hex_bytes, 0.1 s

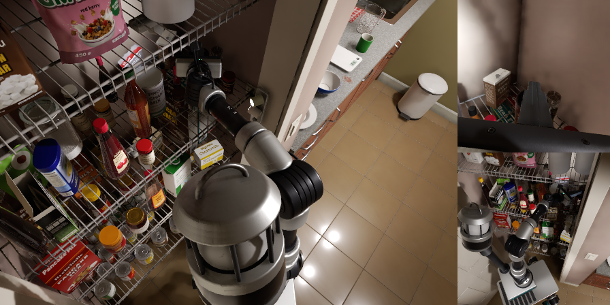R -47 649 819, -6 28 96, 100 0 6, 0. Camera 1248, 7 84 54, 100 -8 0

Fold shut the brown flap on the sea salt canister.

7BF8267FA800800800FFF
